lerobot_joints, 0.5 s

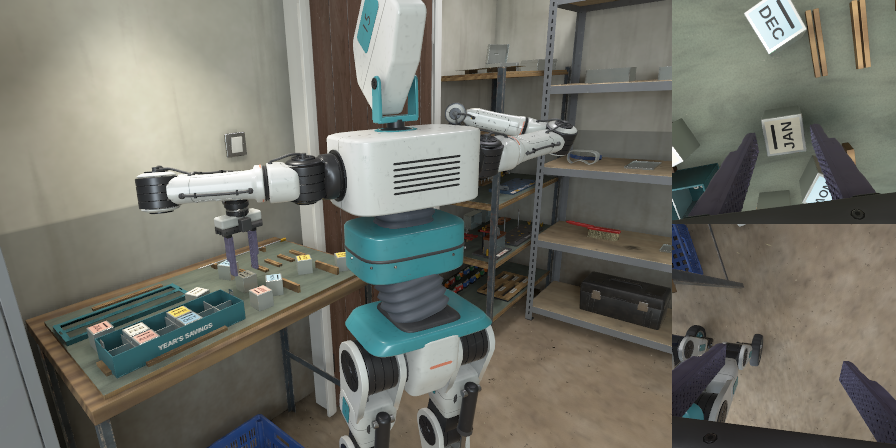R joints 104 84 -81 135 -73 105 -127, 288 -330 219, 0 0 -100, 0 -100 0, 128. L joints 92 79 -101 122 86 -82 64, 359 350 80, 0 0 -100, 35 -94 0, 59. Torso joints 406. Base. Camera -864 523 566, 89 -34 -29, -37 -93 -6
{"right_j1.pos": 103.7, "right_j2.pos": 84.5, "right_j3.pos": -81.2, "right_j4.pos": 134.6, "right_j5.pos": -72.9, "right_j6.pos": 104.7, "right_j7.pos": -127.4, "right_grip.pos": 100, "left_j1.pos": 91.9, "left_j2.pos": 78.8, "left_j3.pos": -100.5, "left_j4.pos": 122.1, "left_j5.pos": 85.7, "left_j6.pos": -82.3, "left_j7.pos": 64.2, "left_grip.pos": 46, "t1.pos": 406.4, "forward.pos": 0.0, "left.pos": 0.0, "turn_left.pos": 0.0}

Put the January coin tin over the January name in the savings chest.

{"right_j1.pos": 103.7, "right_j2.pos": 84.5, "right_j3.pos": -81.2, "right_j4.pos": 134.7, "right_j5.pos": -72.9, "right_j6.pos": 104.7, "right_j7.pos": -127.4, "right_grip.pos": 100, "left_j1.pos": 89.3, "left_j2.pos": 78.3, "left_j3.pos": -101.7, "left_j4.pos": 121.5, "left_j5.pos": 83.3, "left_j6.pos": -79.3, "left_j7.pos": 64.5, "left_grip.pos": 46, "t1.pos": 406.4, "forward.pos": 0.0, "left.pos": 0.0, "turn_left.pos": 0.0}
